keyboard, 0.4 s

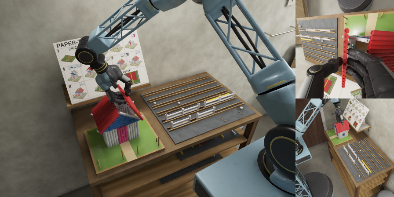R -133 612 812, 38 91 17, -83 42 -37, 7, tips 0 -16 175, 30 14 178, 0 14 178, -30 14 178. Base. Camera 870, -2 62 79, 100 3 0

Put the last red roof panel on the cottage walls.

> z8 thumb 0 -10 2 index 0 8 1 middle 0 8 1 ring 0 8 1
